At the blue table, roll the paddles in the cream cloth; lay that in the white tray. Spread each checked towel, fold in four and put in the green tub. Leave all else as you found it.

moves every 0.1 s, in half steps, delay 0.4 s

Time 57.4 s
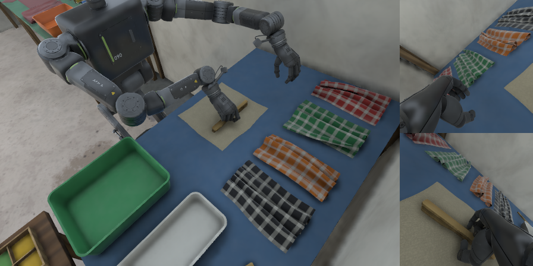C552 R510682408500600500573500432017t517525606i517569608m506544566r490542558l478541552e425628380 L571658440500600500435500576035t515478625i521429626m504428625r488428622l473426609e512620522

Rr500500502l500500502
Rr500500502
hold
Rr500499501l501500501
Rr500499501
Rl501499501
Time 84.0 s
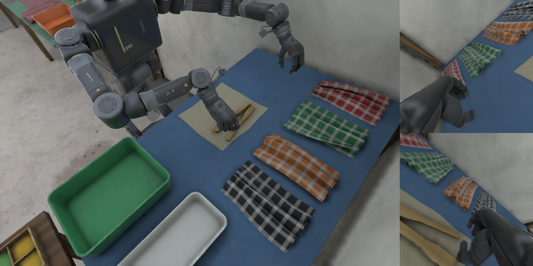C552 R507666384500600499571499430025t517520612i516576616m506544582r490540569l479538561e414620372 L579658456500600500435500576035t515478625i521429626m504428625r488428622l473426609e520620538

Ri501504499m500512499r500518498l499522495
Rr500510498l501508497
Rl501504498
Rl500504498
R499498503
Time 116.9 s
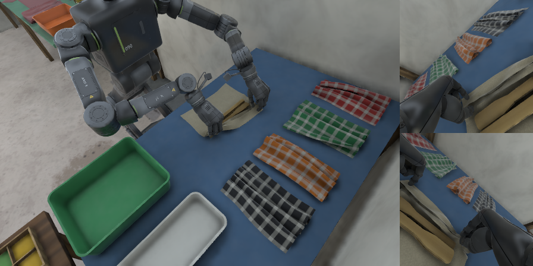C552 R497672387506600495575492434000t515536625i521549625m504547624r488547622l472549609e405624368 L541679420501600500437501578005t515467624i516438625m506457574r490460566l478461560e515636518

Lt499495500i500505500
Lt500495500i501506500
Lt500494500i501506499
Lt500493499i501507498
Lt500495498i501506498
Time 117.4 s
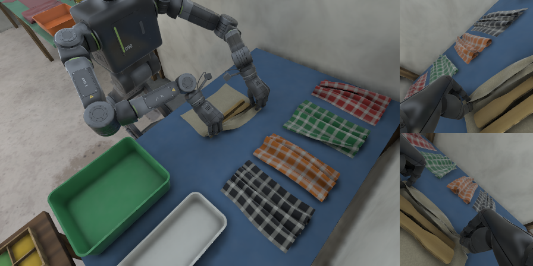C552 R497672387506600495575492434000t515536625i521549625m504547624r488547622l472549609e405624368 L541679420501600500437501578000t515461625i516445626m506457574r490460566l478461560e515636518

Lt501491496i502511496m500500498r500500499l501500499
Lt501487495i503515495m500500497r500500497l501500497
Lm500500497
Lm500500497r500500497l501500497
L497502503i501514495m500500497r500500497
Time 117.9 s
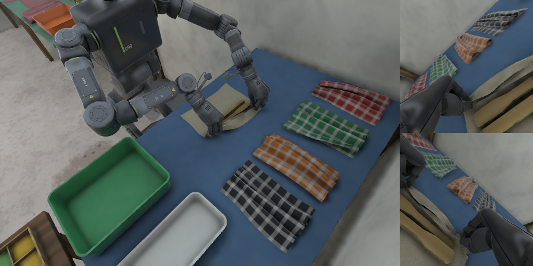C552 R497672387506600495575492434000t515536625i521549625m504547624r488547622l472549609e405624368 L541679420501600500437501578000t515460625i516446626m506456574r490460566l479461559e515636518

L495502504m500500497r500500497l501500498
L493502505m500500497r500500497l500500498
L493502505m500500497l500500498
Lm500500497r500499497l500500498
L497502503m500500497l500499498
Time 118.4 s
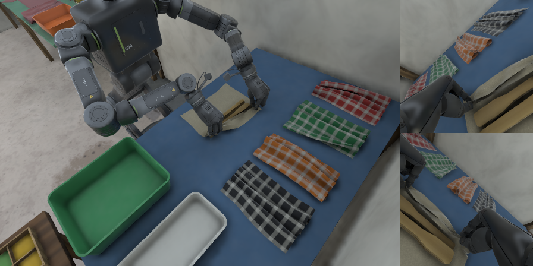C552 R497672387506600495575492434000t515536625i521549625m504547624r488547622l472549609e405624368 L541679420501600500437501578000t515461625i517447626m506456569r490460561l479461555e515636518

hold
Lm500499498r499499499l500499499
Ll500499499
Lr499499499
Lr500498499l500499499
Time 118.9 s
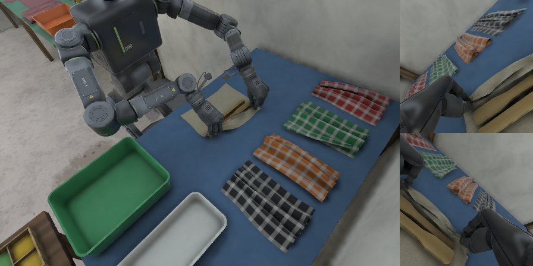C552 R497672387506600495575492434000t515536625i521549625m504547624r488547622l472549609e405624368 L540679421501600500437501578000t515461625i517447626m506456563r490459557l479460552e515636519

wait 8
Rt503524491 L497500503t501481493i502519492
Ri499488495 L497496503500500500500t501479492i503521491
Rt502523491 L495492504t501479492
R496496502499500498500t502523492 L493486503497500499500
Rt502522492i498489495 L493482503497498497500
R494496502 L493480505496498495500
R494496502497500499500 L493480505496498495500
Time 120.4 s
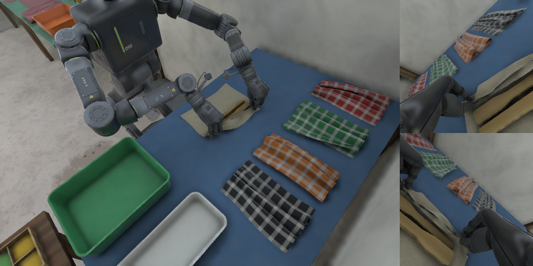C552 R497672387506600495575492434000t515536625i522549625m504547624r488547622l472549609e405624368 L540679421501600500437501578000t516460625i520447626m506455563r490457556l478458551e516636519

L494480507494498496500
R495496504497500497500 L490482506494498496500
R493494505498500496500 L489482509494500496500
R490494506498500494500 L488482512493500494500
R490494506496500495500t502519493 L486482514492498492500
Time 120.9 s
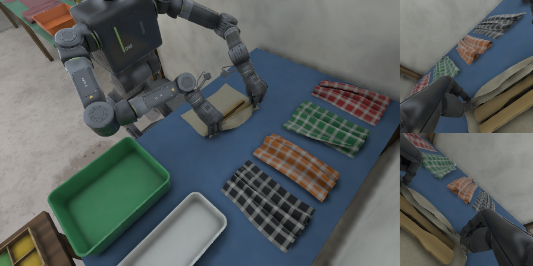C552 R497672388507600494575490434000t515538625i523550626m504547624r488547622l472549609e405624368 L539676422503600497437505577000t514460625i517447626m506455563r490457556l478458551e516636522

R489494509495500493500 L485482515492498492500
R489494509495500493500 L483482518492498492500e499496529
R486494508495500493500 L485482517491500493500
R488494507493500494500 L484484513491500493500
R490494506 L489488509493500494500
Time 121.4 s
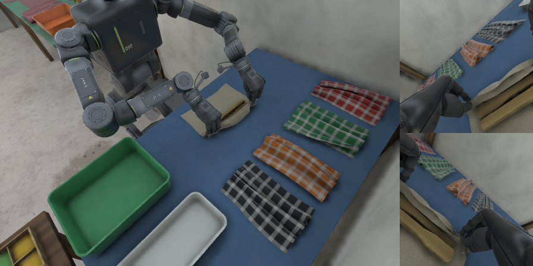C552 R495671389510599491574486434000t515538625i523551626m504548624r488547622l472549609e404625367 L537672424508599491436512576000t514460625i517447626m506455563r490457556l478458551e515636527

L492492506
R496498502499500498500
L498496501
hold
hold
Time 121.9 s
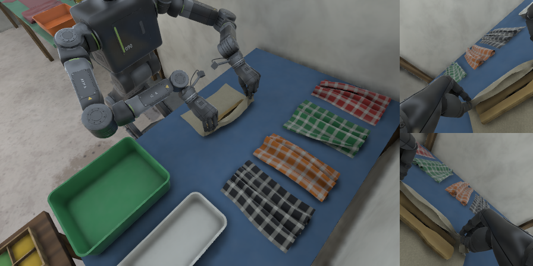C552 R493670391515598487573480435000t515539625i523551626m504548624r488547622l472549609e402626367 L534668428513598484437521575000t514460625i517447626m506455563r490457556l478458551e515636532

hold
R494498502 L495498504499500498500
R493498505499502498500 L492498506497500497500
R489498509496502495500 L488500512496500495500
R486498512495502493500 L484500513494500496500
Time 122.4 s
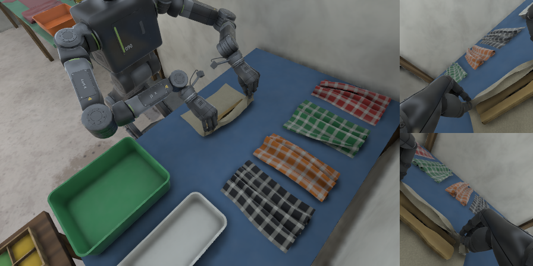C552 R493670391515598487573480435000t515539625i523551626m504548624r488547622l472549609e402626367 L534668428513598484437521575000t514460625i517447626m506455563r490457556l478458551e515635533

R482500514493502494500 L482500518493500494500
R480502515492502492500 L480500519492502492500
R479502517492502492500 L477502523492502492500
R479502517492502492500e497508503 L477502523491502493500
R479502517495504493500e499506503 L478502520493500494500
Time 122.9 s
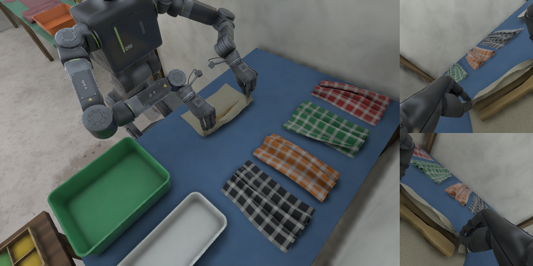C552 R491670393518597483572475435000t514539625i523551626m504548624r488547622l472549609e401628368 L532668430517597481437526574000t514460625i517447626m506455563r490457556l478458551e513636537

R480502515495502493500 L481500517493502494500
R482502514495502493500 L483502516
R483502511496502495500 L483504516494502496500
R484504513496502495500 L482506514494500496500
R482504514496500495500 L481508517496500495500
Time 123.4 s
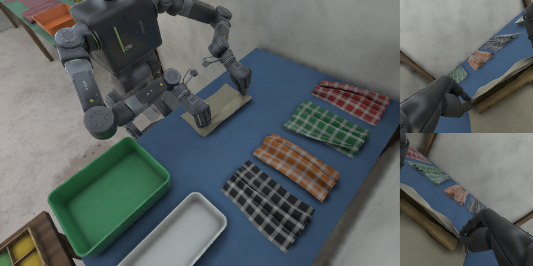C552 R487671397524595478569467435000t514539625i523551626m504548624r488547622l472549609e401630368 L527669435522594474440534573000t514460625i517447626m506455563r490457556l478458551e510637544

R482506514496500495500 L482508514496500495500
R482506514497500497500 L482510514497502497500
R483506511497502497500 L482512514497502497500
R485506511497502497500 L486510512497502497500
R485506511 L488510512
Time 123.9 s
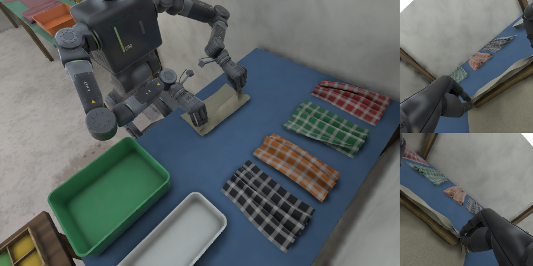C552 R483672400528592474567462436000t514539625i523551626m504548624r488547622l472549609e400633369 L524671439525592470442539571000t514460625i517447626m506455563r490457556l478458551e507638550

R487504510497500497500 L489508509497500497500
R490502506 L492506506
R494502502 L493504503
hold
hold
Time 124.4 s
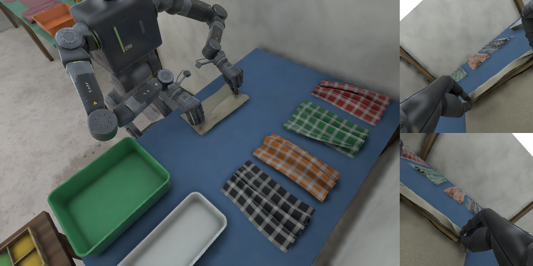C552 R480673402529591471565459436000t514539625i523551626m504548624r488547622l472549609e399636371 L521674442526591467443542571000t514460625i517447626m506455563r490457556l478458551e505639554

R497500499
hold
hold
Rt503516494i497490496m500499499r500502500l500502500 Lt502483493i502519492m500500501r500500501l500500501
Rt502505498i498500499m500506501r500508500l499507501 Lt501495497i500506497m500501505r500502503l500500503
